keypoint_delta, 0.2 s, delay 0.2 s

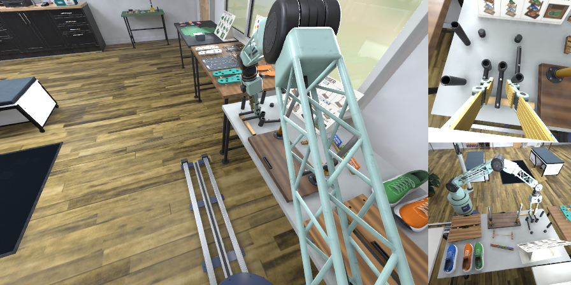R 268 627 870, 30 95 11, 31 1 -95, 38. Base. Head 37 48. Camera 731, 0 74 67, 100 0 0

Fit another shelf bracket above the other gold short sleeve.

R507540499498502499498501499 B500500500 E500500
